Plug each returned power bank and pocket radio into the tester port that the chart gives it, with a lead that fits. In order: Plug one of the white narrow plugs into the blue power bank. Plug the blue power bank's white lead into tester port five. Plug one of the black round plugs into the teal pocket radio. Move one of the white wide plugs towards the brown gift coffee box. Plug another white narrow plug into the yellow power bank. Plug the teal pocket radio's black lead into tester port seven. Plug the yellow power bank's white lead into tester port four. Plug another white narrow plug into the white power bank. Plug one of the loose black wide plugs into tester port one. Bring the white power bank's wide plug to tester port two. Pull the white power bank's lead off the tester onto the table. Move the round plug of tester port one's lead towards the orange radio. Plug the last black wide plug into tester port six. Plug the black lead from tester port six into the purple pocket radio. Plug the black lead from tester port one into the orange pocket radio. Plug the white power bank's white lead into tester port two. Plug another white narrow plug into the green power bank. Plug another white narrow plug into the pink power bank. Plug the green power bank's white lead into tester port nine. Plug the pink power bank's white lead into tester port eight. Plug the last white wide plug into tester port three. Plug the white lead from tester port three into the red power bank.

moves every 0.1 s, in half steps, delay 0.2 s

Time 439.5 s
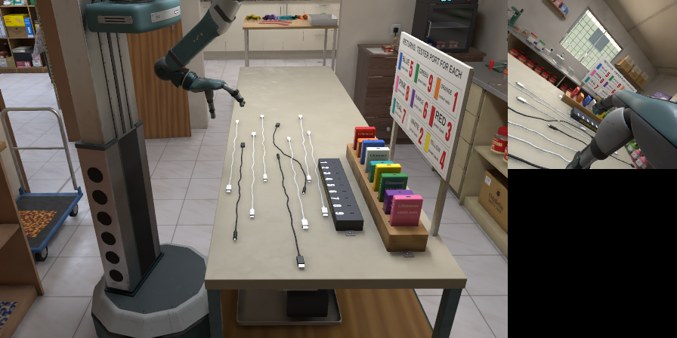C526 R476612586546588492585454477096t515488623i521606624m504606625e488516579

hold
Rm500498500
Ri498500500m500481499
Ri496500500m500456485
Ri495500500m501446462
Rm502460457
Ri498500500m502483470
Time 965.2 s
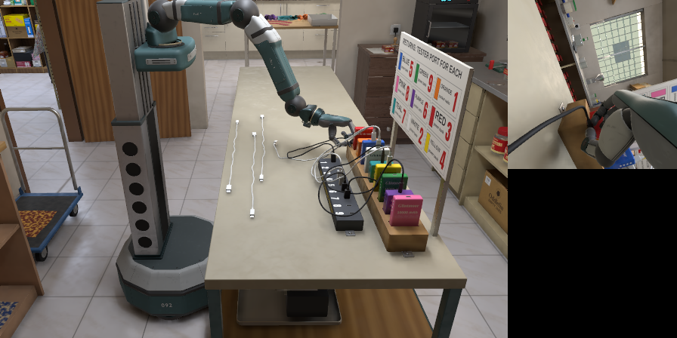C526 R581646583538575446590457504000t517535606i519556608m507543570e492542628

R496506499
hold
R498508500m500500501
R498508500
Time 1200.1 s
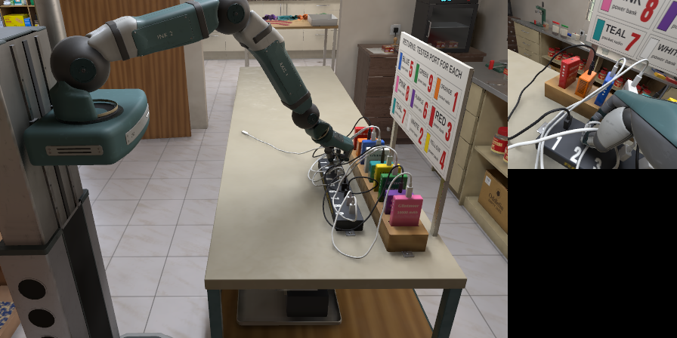C526 R563644549500593537600500498004t514532625i516558625m507544565e486527503

R500498498i499509500m499500504
R501488496t500498500i500502500m499500505
R500476492m499501506
R500470490500502500500m500501506
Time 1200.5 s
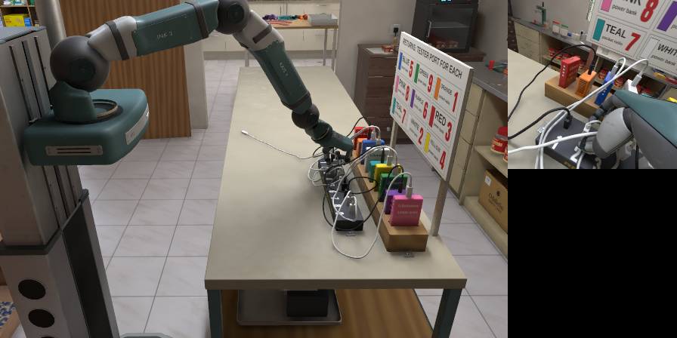C526 R563643549500593537600500498019t515523624i515572625m506543571e486525503

R500466492
R500466494m500500499
R501466496
R500468498
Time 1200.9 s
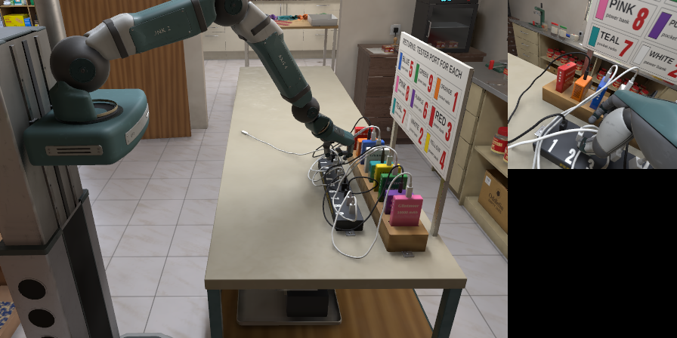C526 R563637547501593537600500497019t515523624i515571625m506544577e484519502

R500470498498498500500m500500499
R500480500
hold
hold
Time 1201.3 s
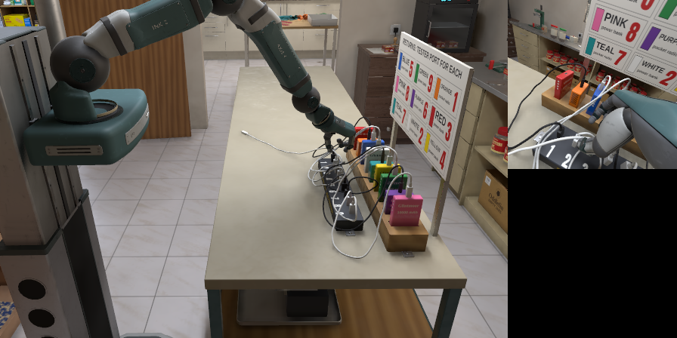C526 R563630546501593536600500498019t515523624i515570625m506544575e483515501

hold
R499500519504500499500t500501500i500499500
R499504535508502500500t500505499i500495499m500500499
R499514535t500501500i500499500
R499522529504500499500t500504499i500496499
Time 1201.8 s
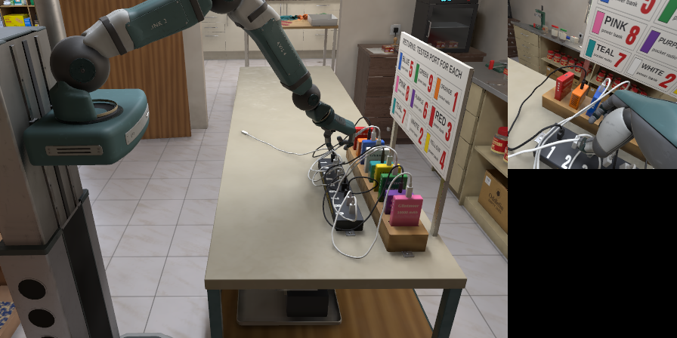C526 R563630549501593538600500498018t515524624i515570625m506544575e483516502

R501528520504500499500t500499500i500501500
R500530515
R499530513500498500500m500500501
R499528513
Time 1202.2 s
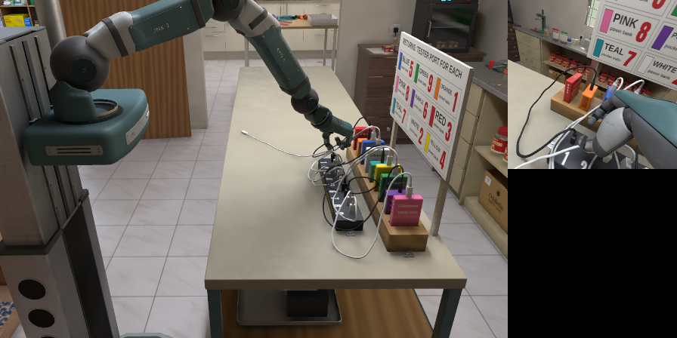C526 R563635555501591541600500497014t515526624i516568625m506544574e484522505

R500524510500498500500
R500520508
R500520508
R500518508500498500500
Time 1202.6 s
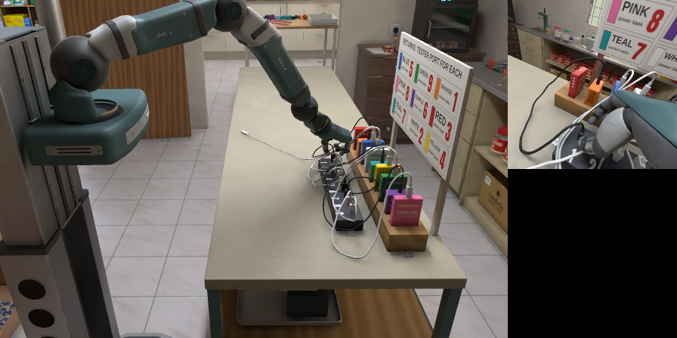C526 R563641557500591541600500499016t515525624i516569625m506544575e484527507

R500512506
hold
hold
hold
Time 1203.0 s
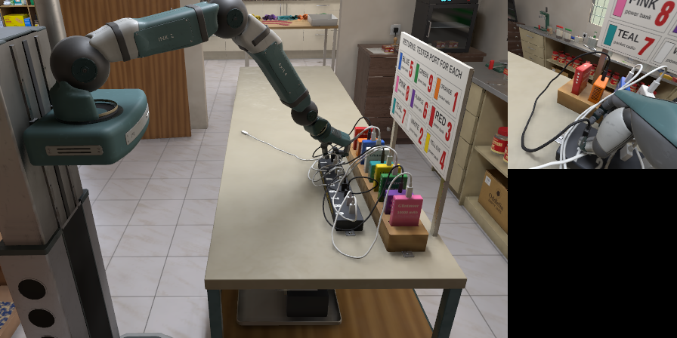C526 R563644559500591541600500500016t515525624i516569625m506544575e485530507

Rt500504500i500497500
hold
Rt500504500i500497500
Rt500503500i500497500
Rt500503500i500497500
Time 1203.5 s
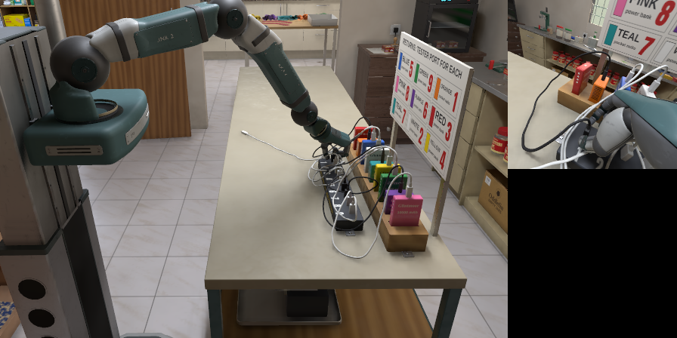C526 R563644559500591541600500500011t515528624i516566625m506544575e485530507

Rt500503500i500496500
Rt500503500i500496500
Rt500498500i500496500
Rt499497500i500496500
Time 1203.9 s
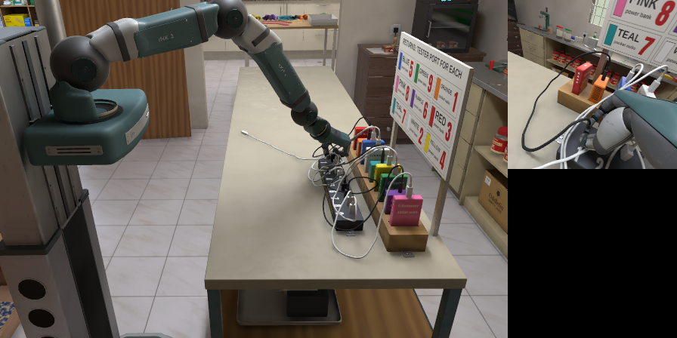C526 R563644559500591541600500500007t516531624i516563625m506544575e485530507

Rt499500500i499500500
Rt500506499i500497499m500500499
Rt501510498i501493498m500500497
Rt500510498i501492498
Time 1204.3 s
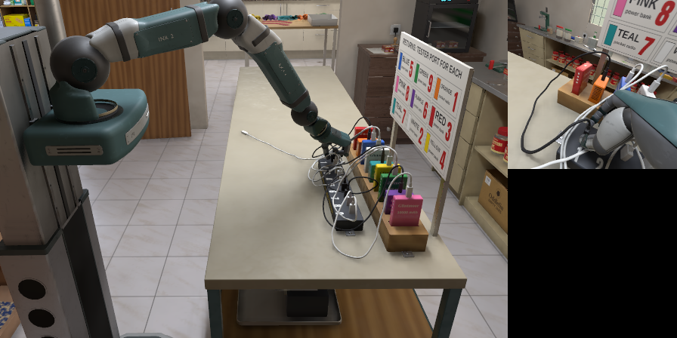C526 R563644559500591541600500500007t515530624i516560625m506544575e485530507

Rm500500497
Rt500509498m500500497
Rt501510497i502491497m500500497
Rm500500497
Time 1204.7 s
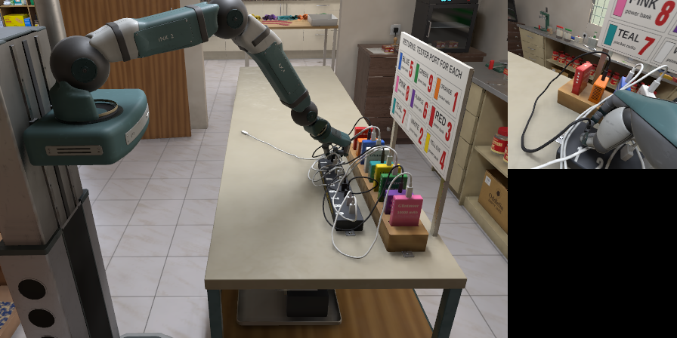C526 R563644559500591541600500500004t515533624i516559625m506544570e485530507

hold
Ri501491497m500500497
R502500500
Rm500500497
hold
Rm500500497
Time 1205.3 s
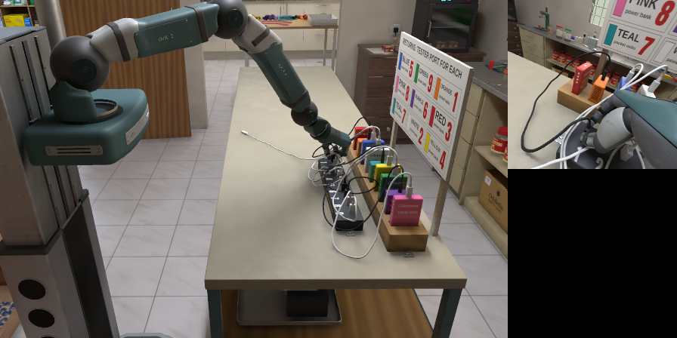C526 R563644559500591541600500500004t516533624i516559625m506544566e485530507

Rt501517495i502484494m500500499
Rt503527489i505474488
R500502498502500500500t503531486i506470485
R500504498502502500500t503531486m500501499
R500508498502502500500
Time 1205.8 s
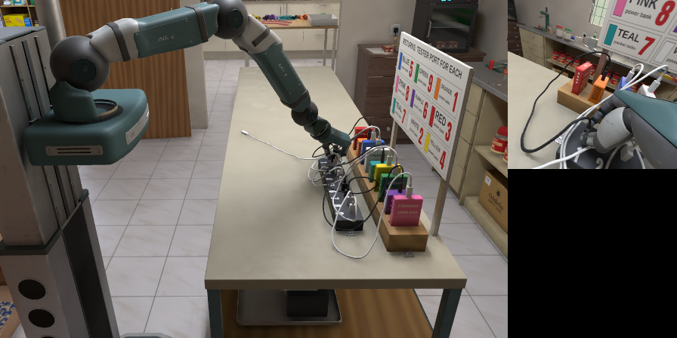C526 R563644559500591541600500500002t516534624i516558625m506544564e485530507

R500510500502502500500t503531486
R500512500502502501500
R500514500
R500516498
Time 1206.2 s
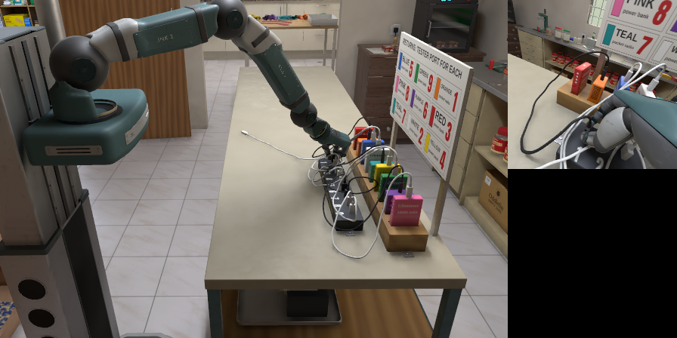C526 R563644559501591542600500498002t516534624i516558625m506545563e485530507

R500516498500500500500
hold
R500516500
hold
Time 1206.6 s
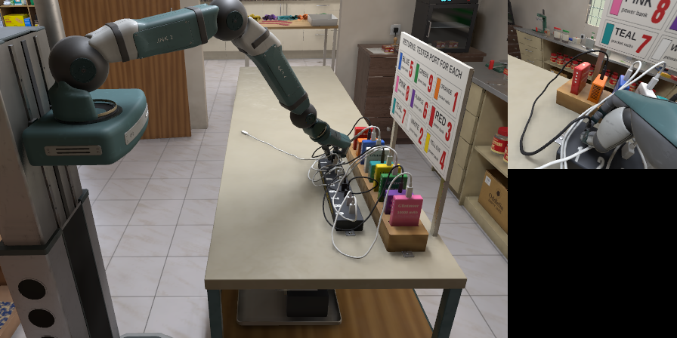C526 R563645559502590543600499498002t516534624i516558625m506545563e485531507

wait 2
R500518500
Rt503530487i506471486
R500512500
R500506500496498501500t502529488i505472487
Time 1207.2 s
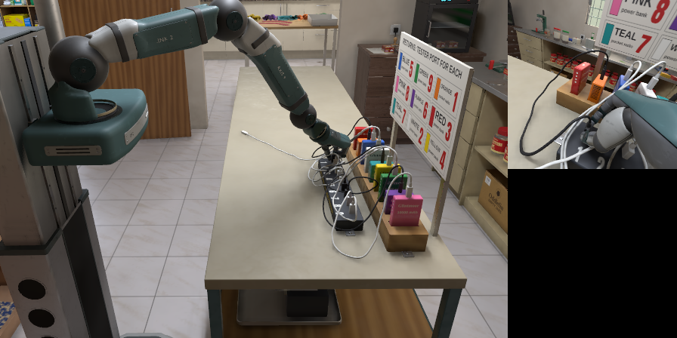C526 R563645559502590543600499498002t516534624i516558625m506545563e485531507

R500502500496496501500
R500498500496498501500
R500494500
R500494500
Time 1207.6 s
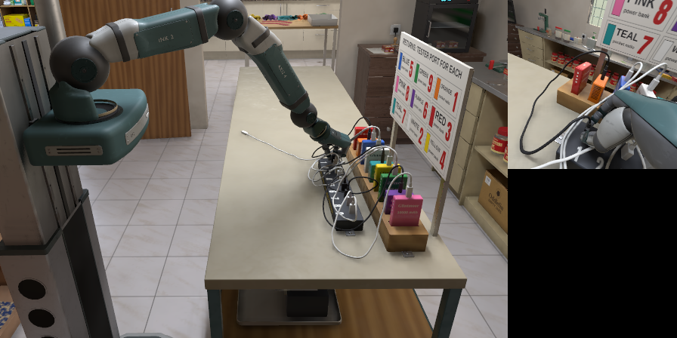C526 R563644559500591541600500499002t516534624i517558626m506545563e485530507

R500494500
hold
hold
hold
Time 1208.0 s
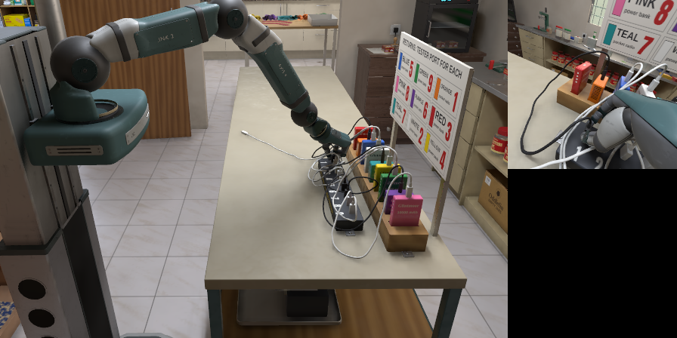C526 R563644558500591541600500499002t515534624i517559626m506545563e485530507

hold
R500498502
R500502502502502500500
R500506500
R500510500502502500500
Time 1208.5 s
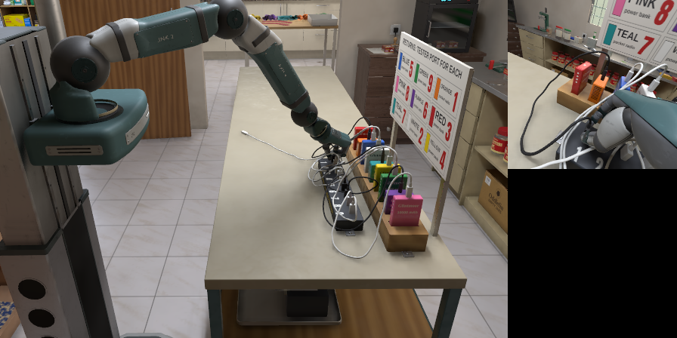C526 R563644559501591542600500499003t515534624i517558626m506545563e485530507

hold
hold
R500506500
R500504500t502520492i502481491m500500502
R500504500t501504498i500497497m500499503
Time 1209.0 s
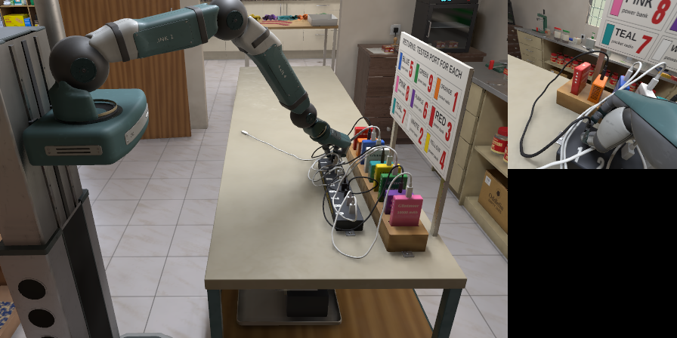C526 R563644559501590543600500498002t515534624i517558626m506545563e485530507

Rt501493500i500509500m500499509
Rt500491500i499511500m500499506
R500500498t500491501i499511501
R499488494500502500500t500495500i500505500m500500502
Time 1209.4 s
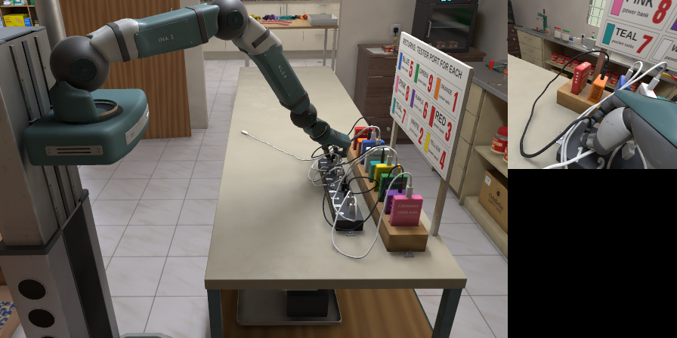C526 R563645559501591542600500498011t515528624i516565625m507544570e485530507

R500476492t500499500i500501500
R500470490500502500500t500501500i500499500m500500502
R499470488m500500502
R496462484500502500500
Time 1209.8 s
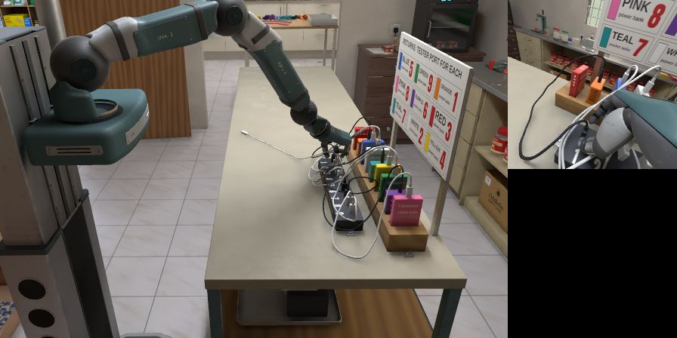C526 R563641557501590543600500497017t515524624i515570625m507544572e484526506

R491458480
R481452474500502500500m500500501
R471450466500504502500
R448452457
